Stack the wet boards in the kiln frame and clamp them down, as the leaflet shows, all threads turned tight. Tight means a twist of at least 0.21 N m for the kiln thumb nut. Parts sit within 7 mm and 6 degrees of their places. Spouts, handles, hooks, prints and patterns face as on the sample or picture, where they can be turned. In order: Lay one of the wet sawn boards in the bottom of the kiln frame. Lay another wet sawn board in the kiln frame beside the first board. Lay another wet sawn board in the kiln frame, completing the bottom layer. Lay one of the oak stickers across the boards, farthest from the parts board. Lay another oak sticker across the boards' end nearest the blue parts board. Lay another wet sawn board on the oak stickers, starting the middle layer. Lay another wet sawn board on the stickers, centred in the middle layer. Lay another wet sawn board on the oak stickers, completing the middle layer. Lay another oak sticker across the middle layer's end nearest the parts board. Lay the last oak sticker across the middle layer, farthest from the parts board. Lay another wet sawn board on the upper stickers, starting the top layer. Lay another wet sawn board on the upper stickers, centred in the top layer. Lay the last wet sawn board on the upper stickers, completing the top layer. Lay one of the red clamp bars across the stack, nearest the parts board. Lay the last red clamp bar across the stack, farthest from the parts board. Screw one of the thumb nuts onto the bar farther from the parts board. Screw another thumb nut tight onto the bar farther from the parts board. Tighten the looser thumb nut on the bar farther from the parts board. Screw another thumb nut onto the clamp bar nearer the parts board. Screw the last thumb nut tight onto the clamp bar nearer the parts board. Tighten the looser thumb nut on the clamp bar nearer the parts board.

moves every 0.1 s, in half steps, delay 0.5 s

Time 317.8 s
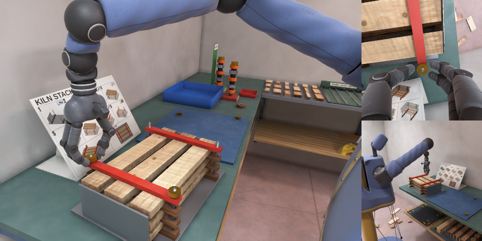C523 R441585394501600500435501424034t500471676i515528678m485528679e536473444

R568502576500472500500e554482575
R572506578500470500500e557484575
R573508579499470498500e558498582
R573510579500472497500e558506582
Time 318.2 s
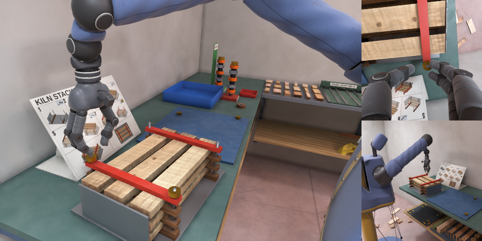C523 R445577399500600501440501420034t500471676i515528678m485528679e544464449

R572510581500472497500e560500573
R571510579502470499500e565492563
R571510579500470500500e566492559
R572508578499470498500e568492558
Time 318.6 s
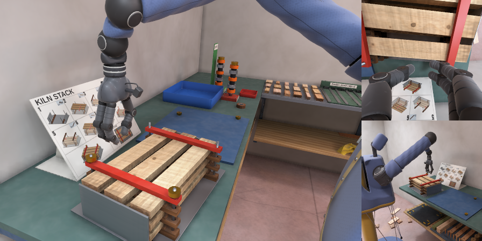C523 R460578416499600501458500409034t500471676i515528678m485528679e557460467

R571506579500470497500e567494553
R571510579502470499500e567496550
R571512579502472499500e570498548
R573508579502472499500e574498547
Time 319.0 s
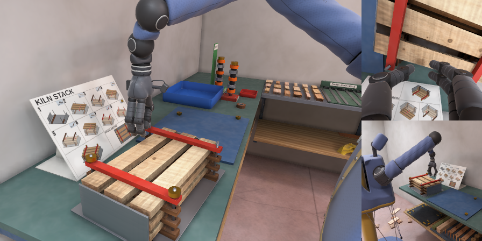C523 R475581434499600501479500402034t500471676i515528678m485528679e571459482

R573508579502470499500e575500544
R571510579500470500500e573500542
R569512578500470500500e573516548
R571512576502470499500e576540561
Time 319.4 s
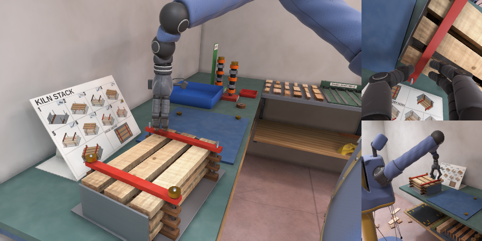C523 R490583452500600500502500400034t500471676i515528678m485528679e587457494

R574514576500472497500e579550561
R572512581502472499500
R572510578502470499500
R571510576502470499500e582542543
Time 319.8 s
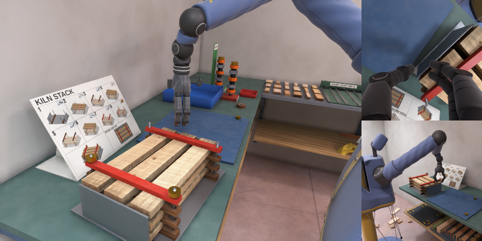C523 R505586470499600500524500403034t500471676i515528678m485528679e605457504

R571510576502470499500e582548543
R573514579502472499500e580534532
R571512579502472499500e575520520
R572512578502470499500e574518516
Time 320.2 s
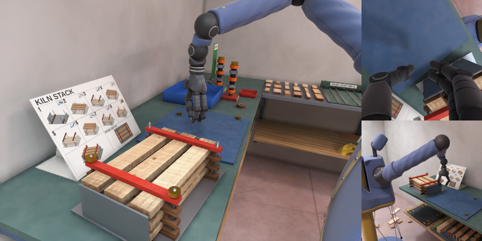C523 R521589488500600500544500410034t500471676i515528678m485528679e623465515

R571510576500470500500e574518513
R572512578500470500500e573520511
R572512578502470499500e572540517
R571512579502470499500e572554520
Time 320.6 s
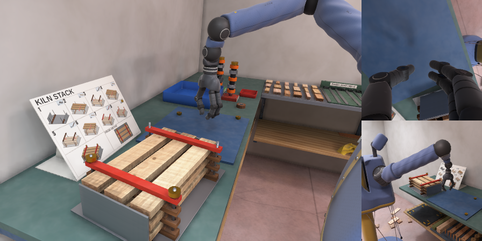C523 R536592506500600500563500422034t500471676i515528678m485528679e641472522

R571512579502468499500
R572512578503466500500
R571510576503466500500
R572510578502466499500e550520499
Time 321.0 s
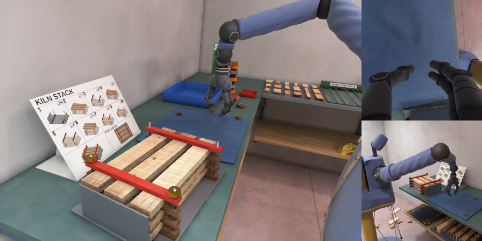C523 R551595523500600499579500438034t500471676i515528678m485528679e658477525

R568510576502466499500e543514498
R563510573502468499500
R554508559502474499500e534528503
R541504544503480500500e526538506
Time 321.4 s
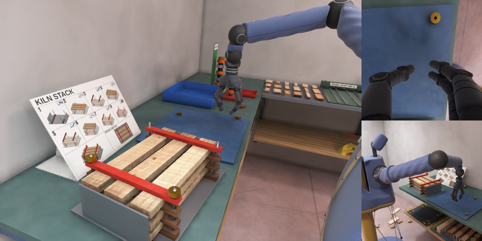C523 R567599541500600499591500459034t500471676i515528678m485528679e673485527

R525500526503488500500e518530506
R512498511502494499500
R504496502
hold
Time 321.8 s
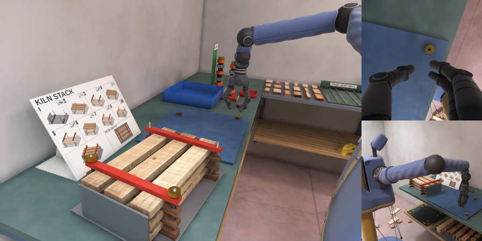C523 R581601558500600499598500483034t500471676i515528678m485528679e682489526

hold
hold
hold
R499494496
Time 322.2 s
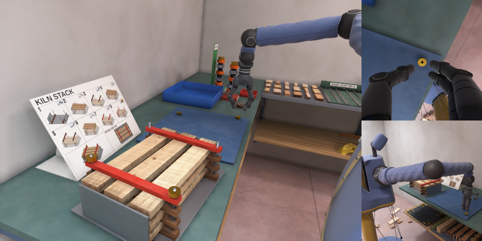C523 R585602563500600499600500491034t500471676i515528678m485528679e685492527

hold
hold
hold
hold
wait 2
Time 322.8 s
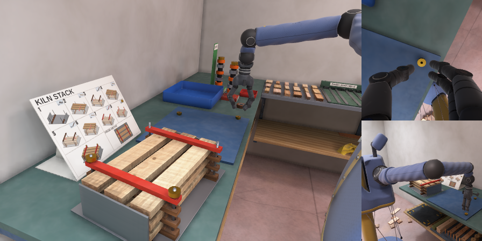C523 R585602563500600500600500491034t500471676i515528678m485528679e685492527

R497506497
R497518497
R499538498
R500556497e494536511
R499554496e500550513
R502540496e501538510
R502520496
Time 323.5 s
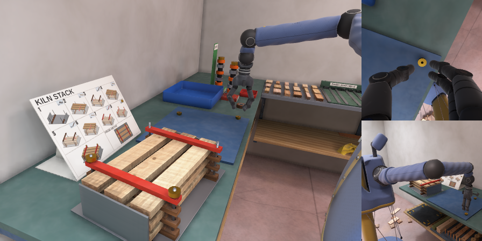C523 R585604563500600500600500491034t500471676i515528678m485528679e684493527

R500506497t500503500i500496500m500495499
R500500497t500511500i500488500m500488499
Rt500505499i500496499m500495499
R500498497t500501500i500498500m500498500
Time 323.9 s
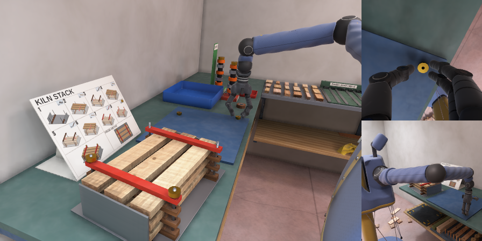C523 R585615563501600499600499491034t500471676i515528678m485528679e683500529

Rt500501500i500498500m500499500
Rt500510497i500491498m500492498
Rt500518493i500485495m500486495
Rt500518493i500486495m500486495
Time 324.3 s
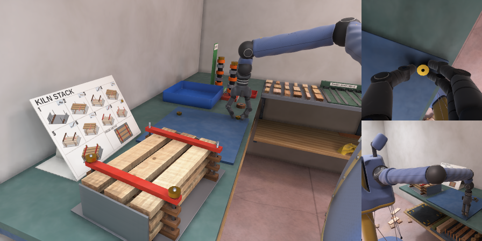C523 R585617563500600500600500491020t500478676i515521678m485521678e683501529

R500494497t500514495i500489496m500489496
R499488496m500489496
R491476487500494500500
R480468477500490500500
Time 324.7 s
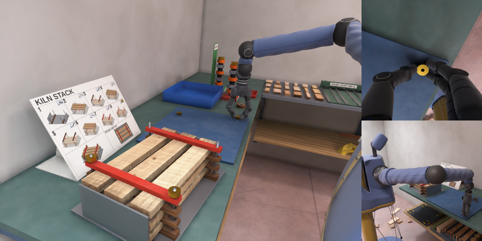C523 R585617563500600500600500491017t500480676i515519678m485520678e683501529

R463462460500482500500
R447462445500474500500t500515494i500488496m500487496
R434464430500466500500t500518493i500486495m500485495e450470501
R426468424500464500500t500520492i500484494m500483494e442466500
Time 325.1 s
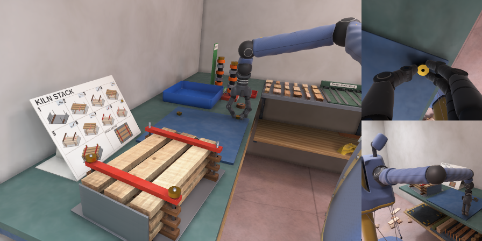C523 R584615562500600499600500492016t500480676i515518678m485519677e683500529

R422470419501462502500e436468499
R422470419501460502500e433470499
R424472418500460500500e429472497
R422472419498460501500e427472494
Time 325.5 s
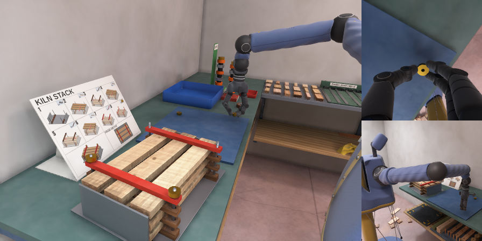C523 R574608552500600500599500510016t500480676i515518678m485519678e676495529

R422472419498460501500e424472491
R424472418500462500500e421470488
R424472418500462500500e420472487
R421470417500460500500e420474484
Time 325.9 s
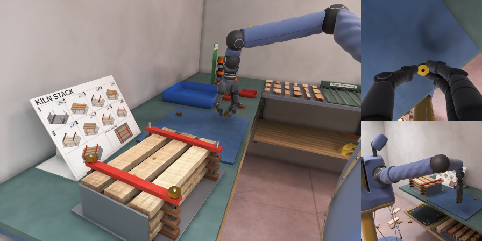C523 R557602535500600501592499539015t500481676i515518677m485519678e661487528

R422472419500460500500e419474480
R422472419500462500500e419476477
R422470419498462501500e420474474
R422470419498460501500
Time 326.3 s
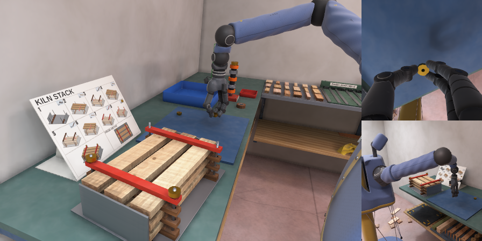C523 R541597517500600502577499564015t500481676i515518677m485519678e644479525

R422472419500460500500
R422474419500462500500
R422472419500462500500e418476457
R425470419500460500500e420474453
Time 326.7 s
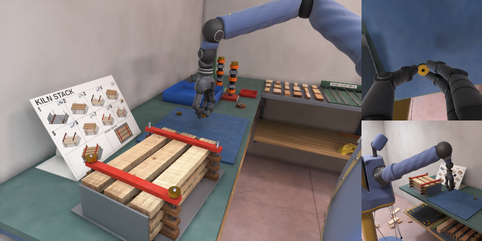C523 R524592500500600502555498583015t500481676i515518677m485519678e626472519

R422470419501460502500e420476450
R424472418501460502500
R425474422500462500500
R430474425500466500500
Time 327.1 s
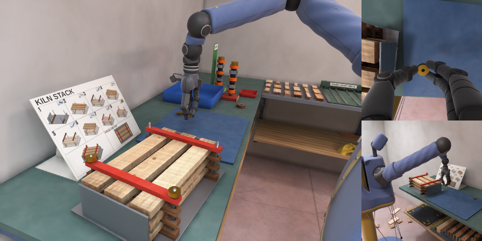C523 R507587483500600502528498596015t500481676i515518677m485519678e607466510

R440478436500470500500
R455482451501476502500
R474488470501486502500
R487492485500494500500
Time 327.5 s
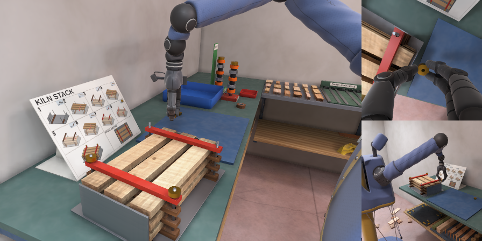C523 R493582468500600503502497600015t500481676i515518677m485519678e594462501

hold
R500498497
hold
hold
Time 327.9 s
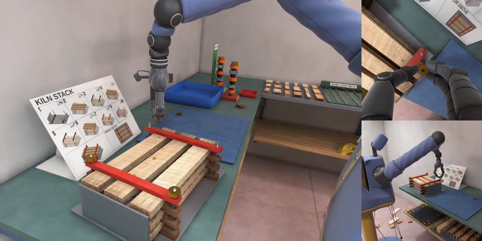C523 R481578455499600504482496598015t500481676i515518677m485519678e580458490

hold
hold
hold
hold
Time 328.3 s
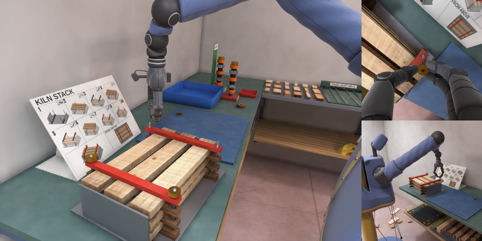C523 R480578455500600503481497598015t500481676i515518677m485519678e579458489

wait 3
R497498497
R490500495
R479502494
R471504494
R475508492
R485510495
R495512497
R500512497
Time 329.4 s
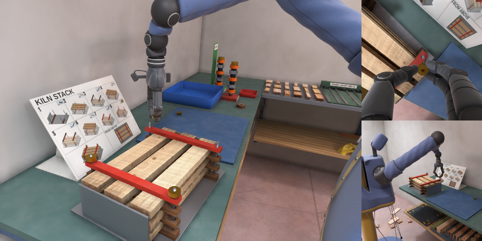C523 R479578454500600503481497598015t500481676i515518677m485519678e577459488

R502508496
R502504496
hold
R500498497
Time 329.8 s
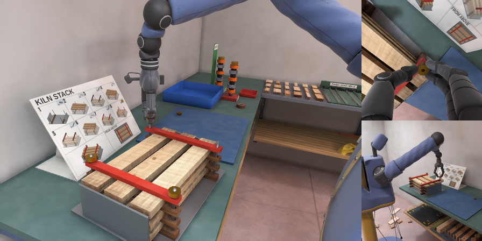C523 R474580454500600503481497598015t500481676i515518677m485519678e574461487

hold
hold
R500498497
R500502497498500501500
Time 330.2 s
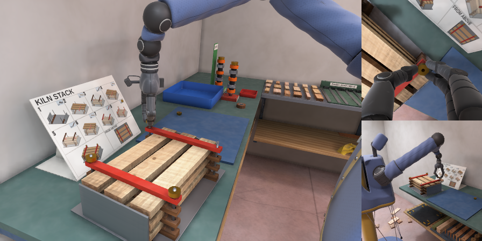C523 R475583454500600503481497598015t500481676i515518677m485519678e574462487

R500506497497500500500
R502510499497500500500e497510503
R500508497497500500500
R502504496
hold
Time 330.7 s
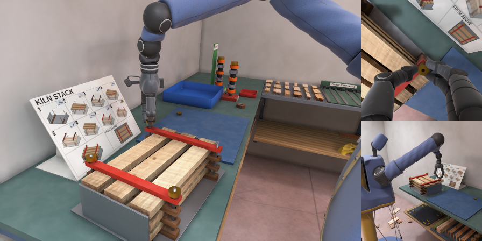C523 R474583454500600503481497598015t500481676i515518677m485519678e574463488

hold
R502500496500522500500
R500500494500550500500
R499500496500576500500
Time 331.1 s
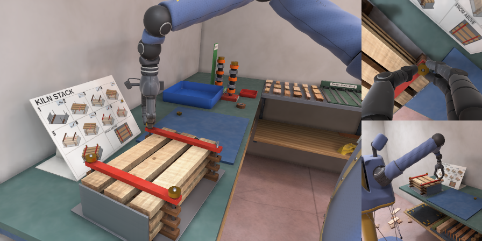C523 R474585454500600501481499598015t500481676i515518677m485519678e574463488

R499500496500594500500
R499500496498600501500
R500500497498600501500e494534518
R500500497500600500500
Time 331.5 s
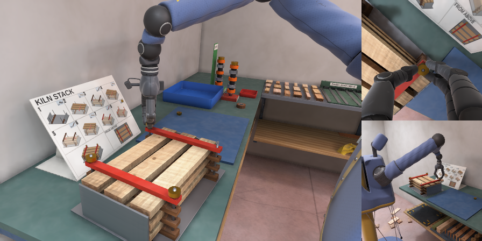C523 R474585454499600501492499600015t500481676i515518677m485519678e574465489

R500500497500600500500
R500500497500600500500
R500500497498600501500
R500500497498600501500e496532514
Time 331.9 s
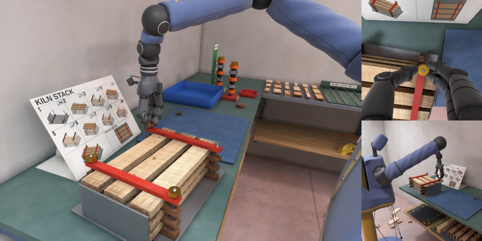C523 R474585454499600501556500583015t500481676i515518677m485519678e573472493

R500500497500600500500
R500500497500600500500
R500500497500600500500
R502500499500598500500e498506501
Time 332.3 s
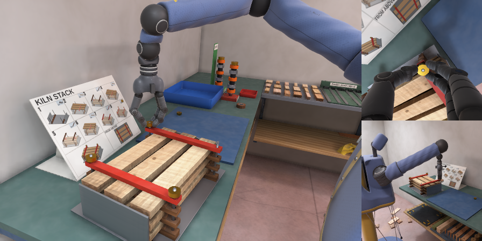C523 R473585454500600501597500524015t500481676i515518677m485519678e572478496

R502500499500592500500e499490496
R502500496501588502500
R502500496501588502500
R502500499500588500500i500486495m500484493e500502500
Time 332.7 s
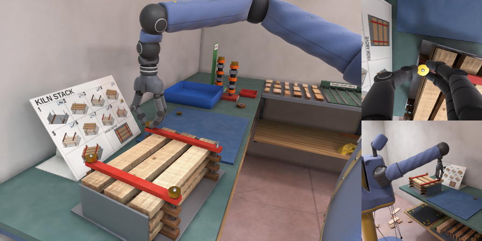C523 R474585455500600500588500453015t500480676i515518677m485519678e572484499

R503500497500590500500e500488494
R502500496500594500500
R502500496500596500500e498520507
R502500496500592500500e500496497
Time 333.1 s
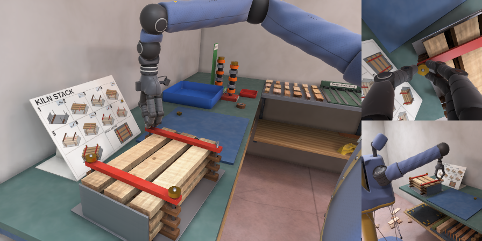C523 R474585455500600501540501408015t500480676i515518677m485519678e572484499

R502500496500590500500e500492497
R503500495501592502500
R502500496501594502500e498518507
R502500496500592500500e499494496
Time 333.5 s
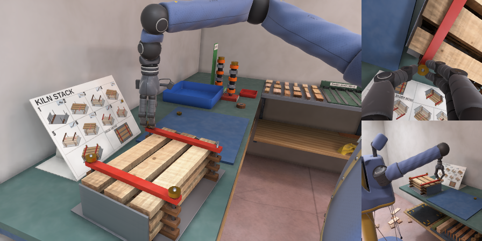C523 R475585455500600500473500404015t500480676i515518677m485519677e573484499

R502500496500590500500e499494496
R500500494500592500500
R500500494500594500500t500519492m500484494e495528510
R500500494500586500500t500509497i500493498m500492498e497510503
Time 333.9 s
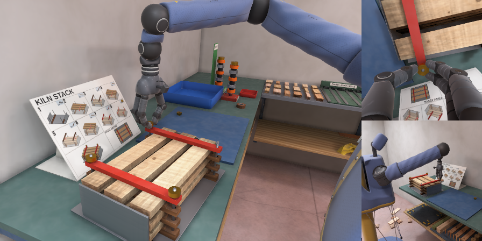C523 R475585455499600501418500442015t500480676i515518677m485519677e573484499

R500500494500572500500t500499500i500500501m500500501e500496497
R502500496500530500500t500498500i500502500m500502500
R503500497500482500500t500497500i500503500m500503500
R502498499500442500500t500497500i500504499m500503499
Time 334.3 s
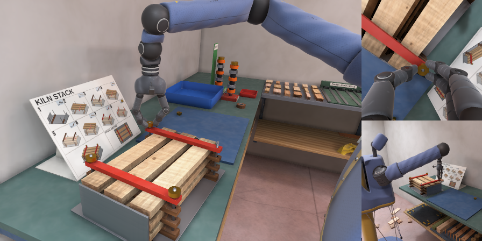C523 R475585454500600501400500507015t500480676i515518677m485519677e573485500

R500496500500416500500t500496500i500505500m500505500
R499494498500404500500t500496500i500505500m500505500
R499494498502400499500e500474487
R502494499502400499500i500502500m500501500
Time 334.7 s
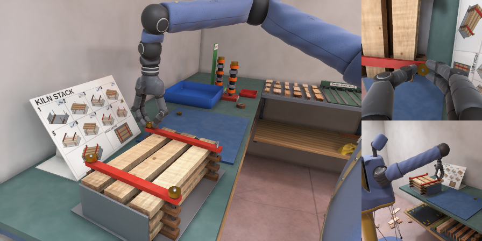C523 R475585454500600500409500542019t500478676i515520678m485521678e573483499

R500496497500402500500
R499496498500402500500e500476487
R497498500500400500500
R499496498500400500500e498472483
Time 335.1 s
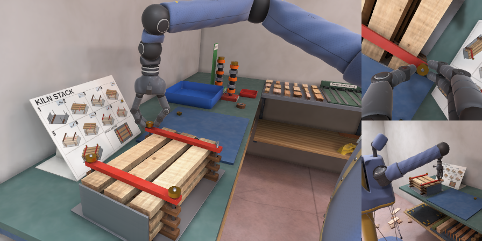C523 R475585455500600500402500481029t500474676i515525678m485526678e573479497

R499498498500402500500
R500496497500402500500
R497496497500400500500e497472479
R497498497500400500500
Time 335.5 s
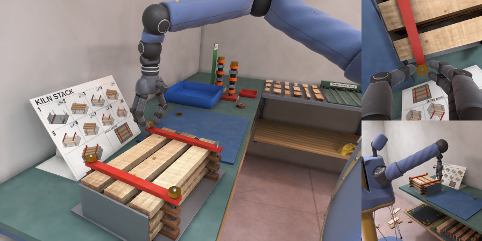C523 R475585455500600500440500420031t500473676i515526678m485526678e574473494

R499496496501400502500
R499498496501400502500e498470476
R499496496500398500500
R500496494500398500500
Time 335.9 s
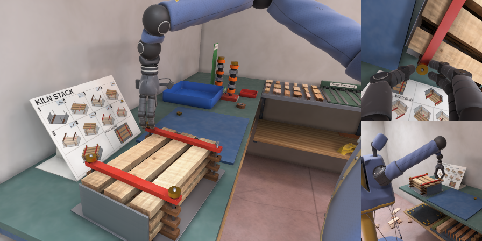C523 R474585455500600500509500400031t500473676i515526678m485526678e574466490

R500496494500396500500e497470469
R502498496500396500500
R500496494501396502500
R502498496500396500500e494468466
